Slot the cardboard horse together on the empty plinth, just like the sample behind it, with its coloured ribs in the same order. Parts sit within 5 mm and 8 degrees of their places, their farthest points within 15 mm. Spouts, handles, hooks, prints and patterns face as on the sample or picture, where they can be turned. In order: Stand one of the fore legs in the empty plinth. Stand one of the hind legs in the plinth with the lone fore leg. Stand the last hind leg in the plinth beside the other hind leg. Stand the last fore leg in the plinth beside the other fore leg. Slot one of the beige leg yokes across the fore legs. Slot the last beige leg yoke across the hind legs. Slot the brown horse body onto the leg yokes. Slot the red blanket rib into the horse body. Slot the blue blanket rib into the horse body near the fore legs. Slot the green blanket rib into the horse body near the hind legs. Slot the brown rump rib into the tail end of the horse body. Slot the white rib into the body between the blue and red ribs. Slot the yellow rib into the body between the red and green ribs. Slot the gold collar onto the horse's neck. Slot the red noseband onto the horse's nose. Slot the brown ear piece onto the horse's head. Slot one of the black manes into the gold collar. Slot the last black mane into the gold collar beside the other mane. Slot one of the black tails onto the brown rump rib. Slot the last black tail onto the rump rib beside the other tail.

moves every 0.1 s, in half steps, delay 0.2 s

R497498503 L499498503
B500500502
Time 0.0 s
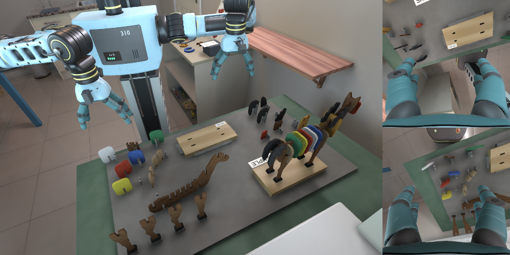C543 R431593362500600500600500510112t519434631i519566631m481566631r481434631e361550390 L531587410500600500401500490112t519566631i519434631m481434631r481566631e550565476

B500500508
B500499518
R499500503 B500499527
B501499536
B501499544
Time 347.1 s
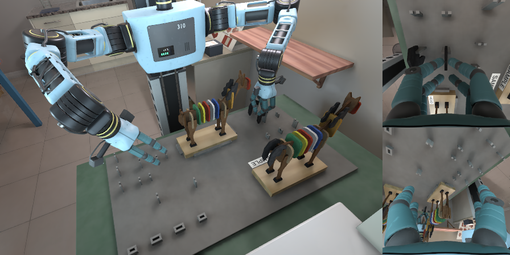C543 R459603341523590536416500555112t518433631i519566631m481566631r481433631e400547383 L566633413503600502540500408005t519510631i519489631m481489631r481512631e594558480

Lt500501500i500500499m500505500
Li500500499r500496500
Lr500496500
Lr500496500
Lt500487494i500518492m500518490r500483491
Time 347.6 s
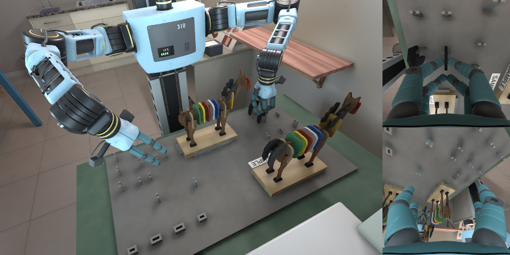C543 R459603341523590536416500555112t518433631i519566631m481566631r481433631e400547383 L566633413503600502540500408005t519510631i519489631m481494631r481508631e594558480

Lt500476486i500534478m500534475r500468477
Lt500469478i500542464m500543460r500459462
hold
Lt500471480r500461464
hold
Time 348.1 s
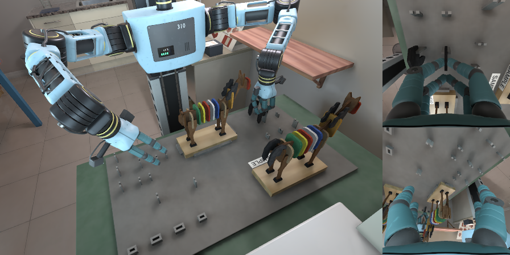C543 R459603341523590536416500555112t518433631i519566631m481566631r481433631e400547383 L566633413503600502540500408000t519507630i519492630m481496630r481505630e594558480

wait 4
L501482502
L501464502
L499436503
L499414503
L499398503
L498392501
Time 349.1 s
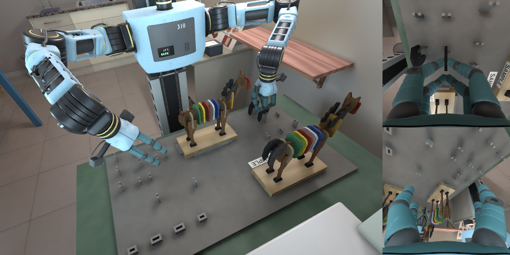C543 R459603341523590536416500555112t518433631i519566631m481566631r481433631e400547383 L566629413503600502540500408000t519506630i519492630m481496630r481505630e594557481

L498390501e493462504
L499390503
L499388503
L499386503
L497386499
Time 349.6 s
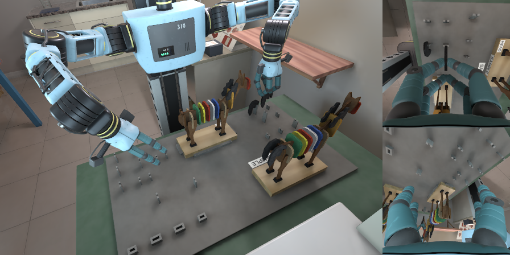C543 R459603341523590536416500555112t518433631i519566631m481566631r481433631e400547383 L566609413503600501540500408000t519506630i519492630m481496630r481505630e594551483

L492386494
L481386481
L468392468
L447412444e459446427
L426438426503500501500t500472481i500541463e446448408
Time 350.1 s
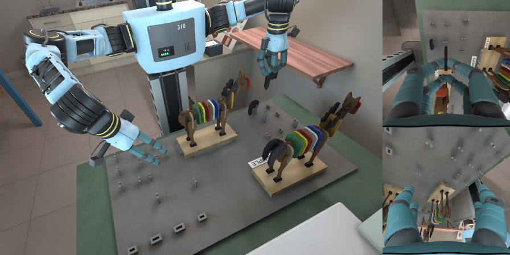C543 R459602341523590536416500555112t518433631i519566631m481566631r481433631e400547383 L565587412503600502540500408000t519506630i519492630m481496630r481505630e591544482

L407468411
L393492407501502502500
L383506410499502503500
L375512417499502504500
L368514428499502504500
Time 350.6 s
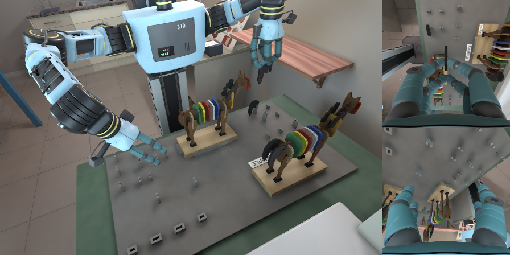C543 R459603341523590536416500555112t518433631i519566631m481566631r481433631e400547383 L552575398503600503540502408000t519507630i519492630m481496630r481505630e582534465

L361516439
L357516451499502503500
L354516462499502503500
L352514474499502504500e402500440
L351514484499502504500e401500449
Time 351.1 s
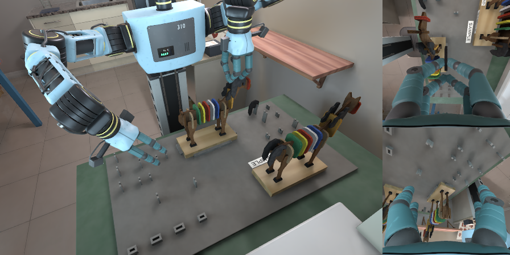C543 R459603341523590536416500555112t518433631i519566631m481566631r481433631e400547383 L526577384502600504539503408000t519507630i519492630m481496630r481505630e565533446

L351514497499502504500
L355516509
L364518516499502504500
L378520520
L407522519
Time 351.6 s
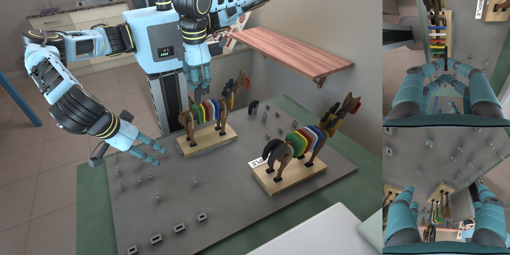C543 R459603341523590536416500555112t518433631i519566631m481566631r481433631e400547383 L498580380500600505537504407000t519507630i519492630m481496630r481505630e546533436

L436524515
L465518510
R501498504
hold
hold
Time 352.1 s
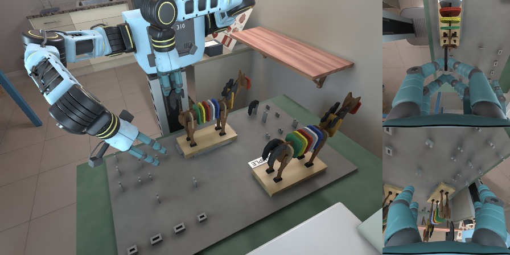C543 R459603341523590536416500555112t518433631i519566631m481566631r481433631e400547383 L479584382499600505537505407000t519507630i519492630m481496630r481505630e535534433

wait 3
L502498506
hold
L502498506
hold
hold
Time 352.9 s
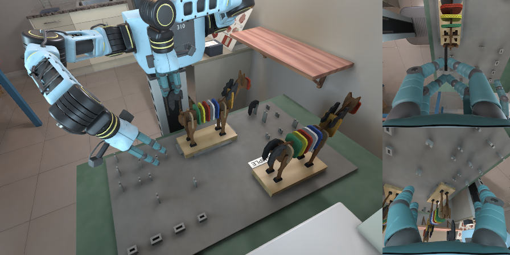C543 R459603341523590536416500555112t518433631i519566631m481566631r481433631e400547383 L479585382499600505537505407000t519507630i519492630m481496630r481505630e535534433

L503502503498500501500
L502506506496500501500
L502510506494500502500
L502512506
L501514504
L501514504
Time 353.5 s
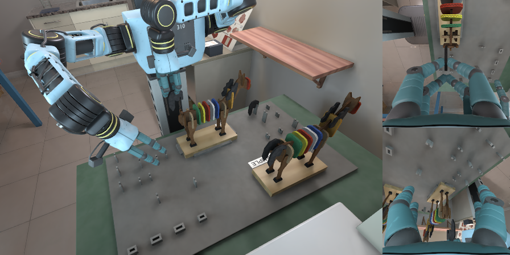C543 R459603341523590536416500555112t518433631i519566631m481566631r481433631e400547383 L479586383498600503537503407000t519507630i519492630m481496630r481505630e536534433

L501514504t500473482i500541462
L501514504
L501514504
L501514504
L501514504
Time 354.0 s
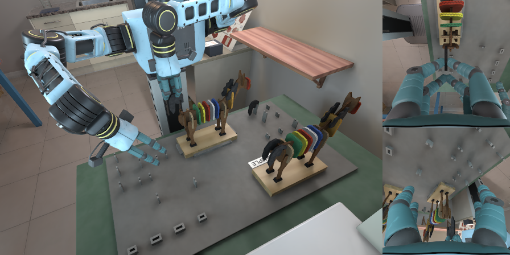C543 R459603341523590536416500555112t518433631i519566631m481566631r481433631e400547383 L479589383498600502537503407000t519507630i519492630m481496630r481505630e538535433

L501514504
L501514504
L501514504
L501514504
L501514504
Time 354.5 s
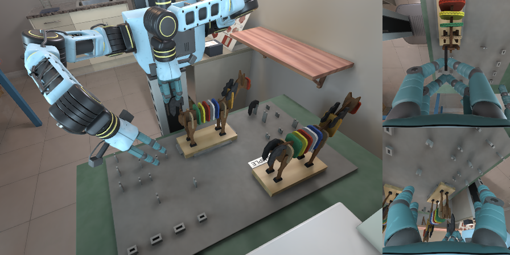C543 R459603341523590536416500555112t518433631i519566631m481566631r481433631e400547383 L479591383498600502537503407000t519507630i519492630m481496630r481505630e538536432

L501514504
L499514504
L499514504
L499514503
L501514502
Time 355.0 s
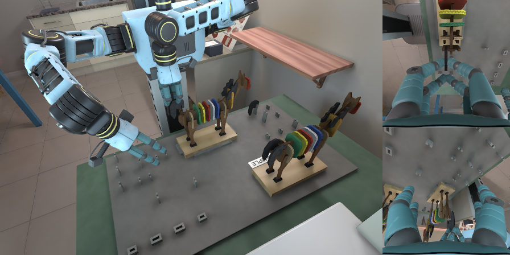C543 R459603341523590536416500555112t518433631i519566631m481566631r481433631e400547383 L479594383498600502537503407000t519507630i519492630m481496630r481505630e538537432

L501514502
L501514504
L501514504
L501514504
L501514504
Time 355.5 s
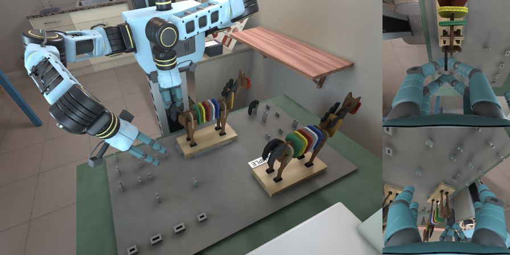C543 R459603341523590536416500555112t518433631i519566631m481566631r481433631e400547383 L478597383498600502537503407000t519507630i519492630m481496630r481505630e538538431

L501514504
L501514504
L501514504
L501514502
L501516502500498500500
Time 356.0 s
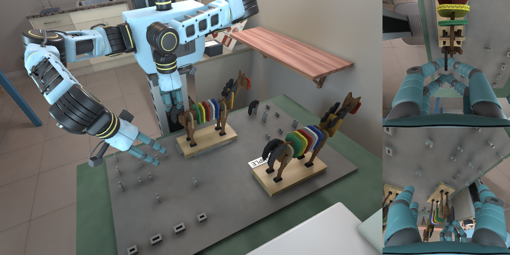C543 R459603341523590536416500555112t518433631i519566631m481566631r481433631e400547383 L479600383498600502537503407000t519507630i519492630m481496630r481505630e539539431

L501516502
L501516502497498499500
L501516502
hold
hold
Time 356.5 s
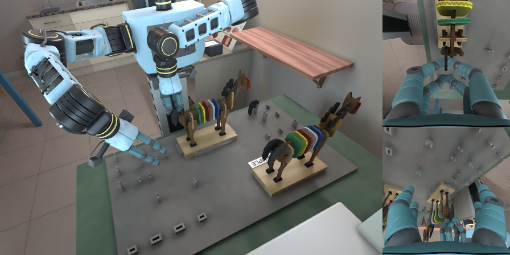C543 R459603341523590536416500555112t518433631i519566631m481566631r481433631e400547383 L478603383498600502538502407000t519507630i519492630m481496630r481505630e538541431

L503500503
L503498501
L503496501
hold
hold
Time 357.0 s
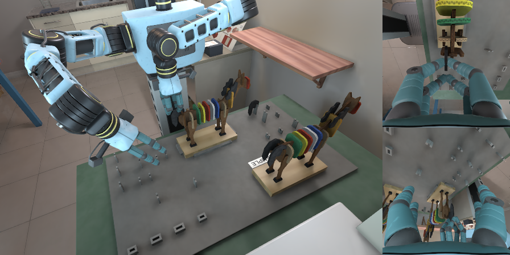C543 R459603341523590536416500555112t518433631i519566631m481566631r481433631e400547383 L478604383499600501538502407000t519507630i519492630m481496630r481505630e538541431

L501498504
hold
Lt499473483i501541462
hold
Lt500484492i500527482m500527482r500475483
Lt501498499i500503499m500503499r500497499
Lt501502500i500498500m500498500r500502500
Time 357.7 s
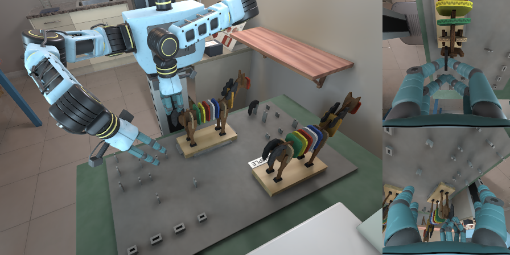C543 R459603341523590536416500555112t518433631i519566631m481566631r481433631e400547383 L479603383498600501538502407000t518507630i519492630m481496630r481505630e539540431

Lt500504500i500496500m500496500r500504500
Lt500506500i500495500m500492500r500506500
Lt500507500i500494500m500492500r500506500
Lt500504501i500496501
Li500499501r500503500
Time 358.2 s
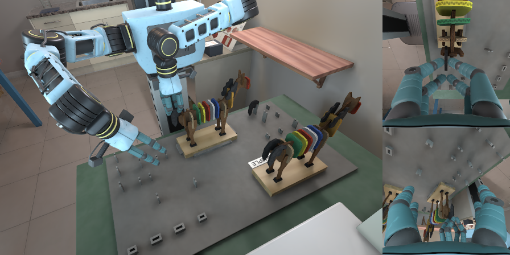C543 R459603341523590536416500555112t518433631i519566631m481566631r481433631e400547383 L479603383498600501538502407007t519511630i519488630m481492631r481509631e539540431

Lm500498500
Lr500501500
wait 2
L501484504t500503500i500497500m500497500r500504500
L506466506
L522440514i500497500
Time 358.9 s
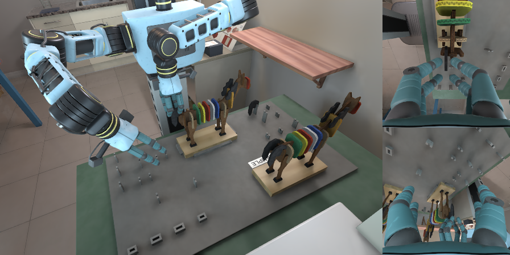C543 R459603341523590536416500555112t518433631i519566631m481566631r481433631e400547383 L479603383498600501538502407014t519515631i519485631m481485631r481514631e539540431

L542426526
L571422542502498499500
L594428555501498497500
L613438566
L621450571
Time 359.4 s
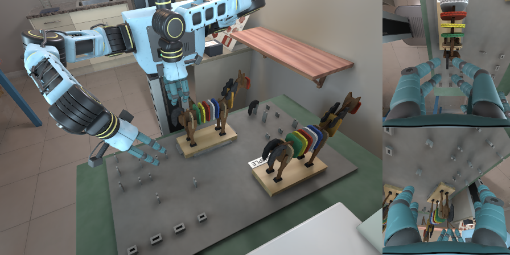C543 R459603341524590536416500555112t518433631i519566631m481566631r481433631e400547383 L485592386498600501538502408020t519518631i519482631m481482631r481518631e544536434

L626458574501500497500e606478578
L626462574
L626464574503498495500
L627464576
L629466575
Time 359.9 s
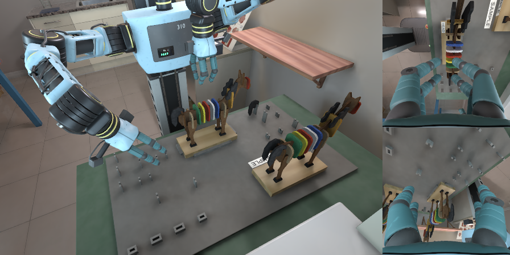C543 R459603341524590536416500555112t518433631i519566631m481566631r481433631e400547383 L508582399499600500538501408020t519518631i519482631m481482631r481518631e565530448

L629466575
L628466573501500497500
L628468573501500496500
L628476573
L626492574503498495500e548540604
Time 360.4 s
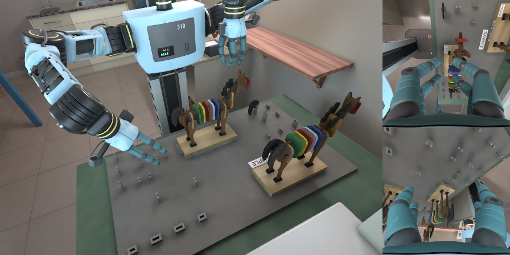C543 R459603341523590536416500555112t518433631i519566631m481566631r481433631e400547383 L533576413500600501539500408020t519518631i519482631m481482631r481518631e582532467

L616526569
L600562559
L572600543
L546624529
L522638516501500497500
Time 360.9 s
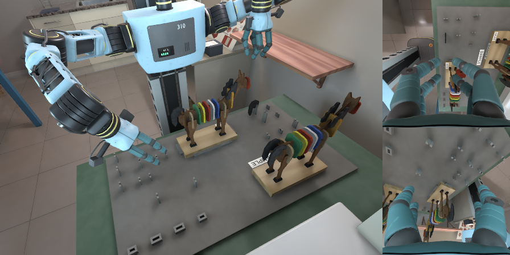C543 R459602341523590536416500555112t518433631i519566631m481566631r481433631e400547383 L555579426502600501540500408020t519518631i519482631m481482631r481518631e591541488

L507644508
L499646504e508540506
L499644504
L499636504
L499622504
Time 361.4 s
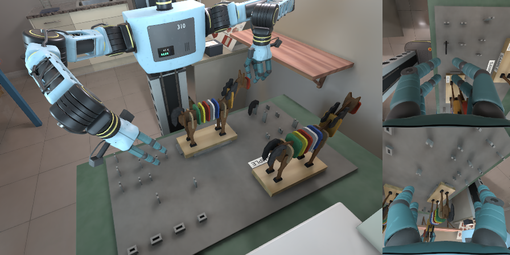C543 R459602341523590536416500555112t518433631i519566631m481566631r481433631e400547383 L559606428503600502540501408020t519518631i519482631m481482631r481518631e595553494

L499598503
L499572503
L499542503
hold
hold
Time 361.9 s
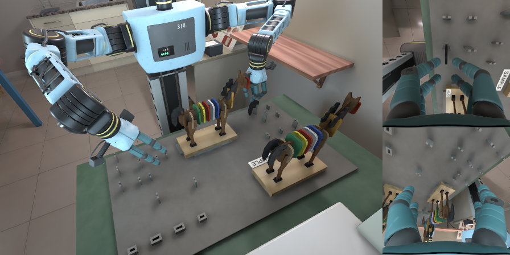C543 R459603341523590536416500555112t518433631i519566631m481566631r481433631e400547383 L559627429503600502540501408020t519518631i519482631m481482631r481518631e596559493

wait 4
L498498501
L497498499
hold
hold
hold
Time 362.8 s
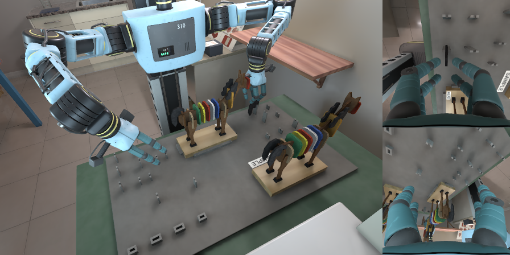C543 R459602341523590536416500555112t518433631i519566631m481566631r481433631e400547383 L559628429503600502540500408020t519518631i519482631m481482631r481518631e596559493

L499500503
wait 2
L499512503
L499524503501500497500
L499530503
L499528503
L501518502500498500500
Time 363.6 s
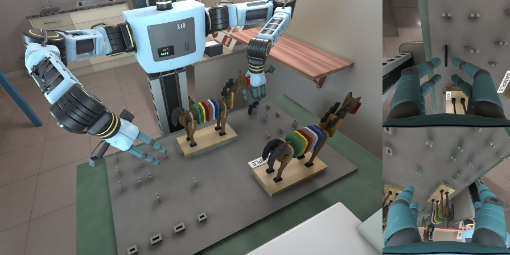C543 R459602341523590536416500555112t518433631i519566631m481566631r481433631e400547383 L559630429503600502540500408020t519518631i519482631m481482631r481518631e596560492

L499510503
hold
Lt500495500i500505500m500505500r500496500
hold
L500498500t500495500i500505500m500505500r500496500
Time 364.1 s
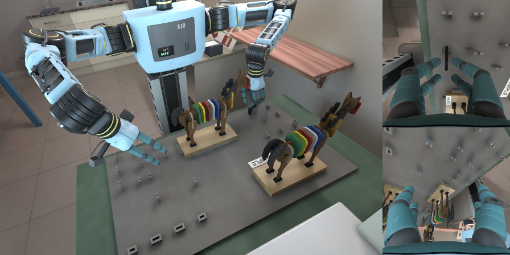C543 R459602341523590536416500555112t518433631i519566631m481566631r481433631e400547383 L559634429504600502541501409020t519518631i519482631m481482631r481518631e596561491

Lt500495500i500505500m500505500r500496500
Lt500495500i500505500m500505500r500496500
Lt500495500i500505500m500505500r500496500
Lt500495500i500505500m500505500r500496500
Lt500499500i500501500m500505500r500496501
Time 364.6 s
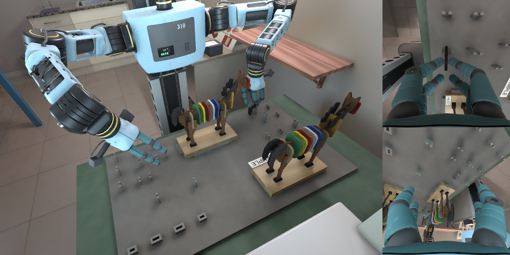C543 R459603341523590536416500555112t518433631i519566631m481566631r481433631e400547383 L559633428504600502541501409006t519511631i519489631m481489631r481513631e596561491

Lr500496500
Lm500503500r500495500
Lt500492497i500511495m500509496r500491496
Lt500480489i500529483m500526483r500474484
Lt500470480i500542467m500539466r500462468
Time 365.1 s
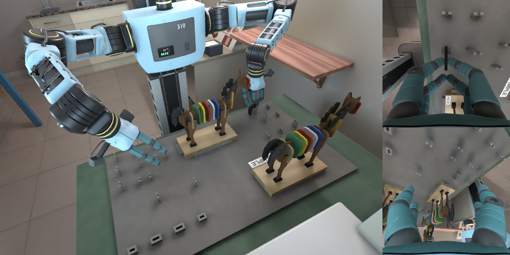C543 R459602341523590536416500555112t518433631i519566631m481566631r481433631e400547383 L559633428504600502541501409004t519509632i519490632m481494632r481508631e596561491

Lt499469477i500544461m500541461r500459463
Lt499470479i500544461
Lm500540462
hold
hold
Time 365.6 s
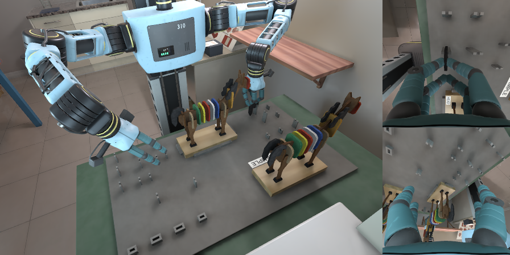C543 R459602341523590536416500555112t518433631i519566631m481566631r481433631e400547383 L559633428504600502541501409000t518506630i519491631m481496630r481506630e596561491

hold
L499500503
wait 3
L499482503
L499462503e500484506
L501432502
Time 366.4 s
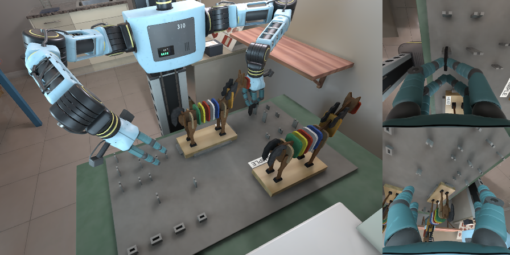C543 R459603341523590536416500555112t518433631i519566631m481566631r481433631e400547383 L559634429504600502541501409000t518506630i519491631m481496630r481505630e596561491

L498412501
L499396503
L496388501
L494384502
L485382501
